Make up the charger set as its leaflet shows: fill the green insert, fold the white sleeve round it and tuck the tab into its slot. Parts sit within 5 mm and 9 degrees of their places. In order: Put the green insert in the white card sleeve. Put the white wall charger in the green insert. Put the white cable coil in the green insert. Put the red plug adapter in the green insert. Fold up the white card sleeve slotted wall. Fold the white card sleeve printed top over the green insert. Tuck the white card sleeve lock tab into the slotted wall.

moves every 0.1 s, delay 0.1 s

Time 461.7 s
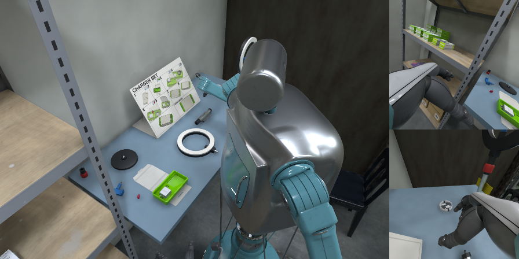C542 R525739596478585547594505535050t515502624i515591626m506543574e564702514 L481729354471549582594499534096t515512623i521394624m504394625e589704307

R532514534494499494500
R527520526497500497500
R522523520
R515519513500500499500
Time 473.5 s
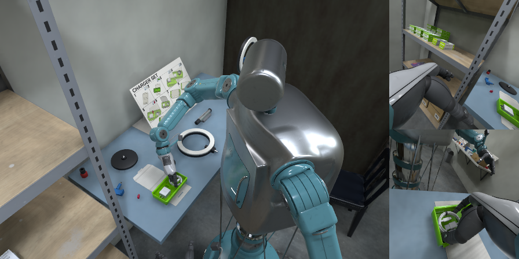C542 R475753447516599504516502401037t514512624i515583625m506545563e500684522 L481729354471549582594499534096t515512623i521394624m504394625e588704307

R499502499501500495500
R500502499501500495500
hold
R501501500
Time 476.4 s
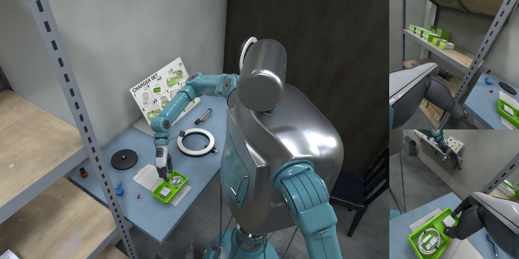C542 R468736438521597489466497406016t515525624i515569625m506543574e501678526 L481729354471549582594499534096t515512623i521394624m504394625e588704307

R485496484495534500500t500506499i500492499m500500499
R485496484494534501500t500502500i500499500m499500500
R485497484493533501500t500505499i500495499m500500499
R486497484492533501500t500499500i500503500m500500501
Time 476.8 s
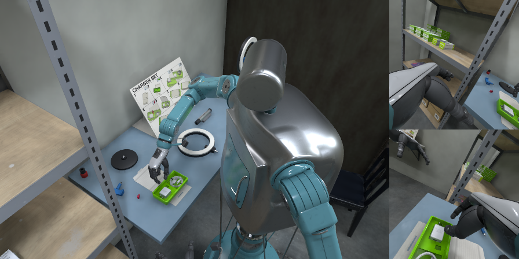C542 R461735431511596474426491433011t515528624i515565625m506543574e505683526 L481729354471549582594499534096t515512623i521394624m504394625e588704307

R486498484491534501500
R486499485490534501500
R486499486489533501500
R487499485488533501500e526541458
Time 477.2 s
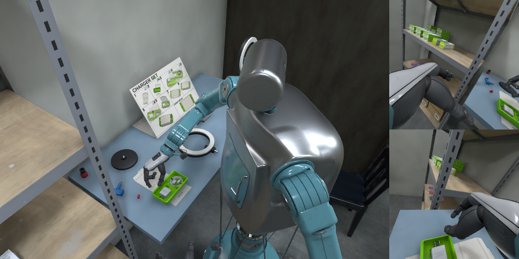C542 R455733424494591459404484477013t515527624i515567625m506543575e513699517 L481729354471549582594499534096t515512623i521394624m504394625e588704307

R488500485488533501500
R488501485488533501500
R488502485489532501500
R489501485490528501500e519521444
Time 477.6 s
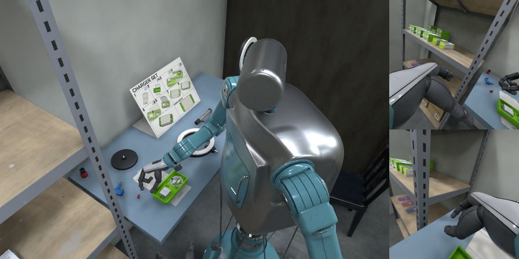C542 R448732417472582451405483526013t515527624i515567625m506543575e524715497 L481729354471549582594499534096t515512623i521394624m504394625e588704307

R491501487492523501500e512513453
R495501492495514500500e507507471
Re503502488
R500501500500501500500
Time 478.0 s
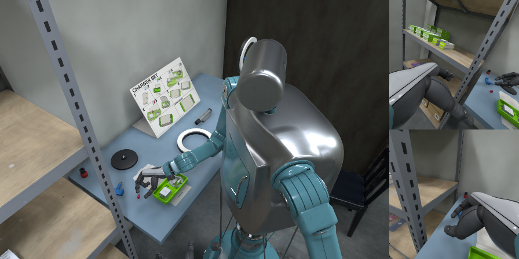C542 R445732413458577452416486552013t515527624i515567625m506543575e529721479 L481729354471549582594499534096t515512623i521394624m504394625e588704307

hold
hold
B500501499
B500505493
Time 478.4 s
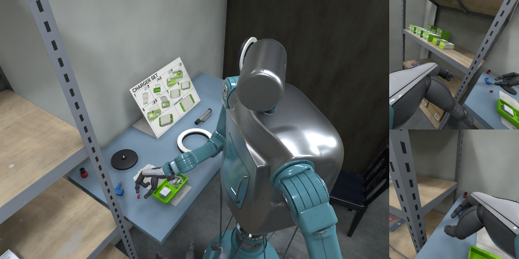C542 R445733413457577452416486552013t515527624i515567625m506543575e530721478 L481729354471549582594499534096t515512623i521394624m504394625e588704307

B501512480
B501522466
B502530453
B503537443
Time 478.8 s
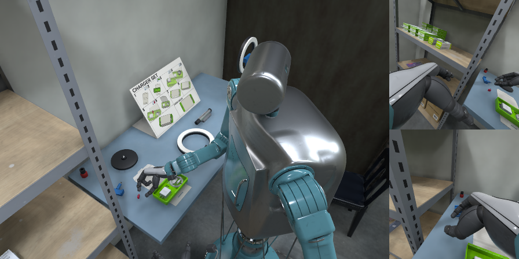C542 R446733415454577456420486558013t515527624i515567625m506543575e534721475 L478729354477549584596499527096t515512623i521394624m504394625e583704301

B504542435
B505546429
R500500499 B505547426
B505547427
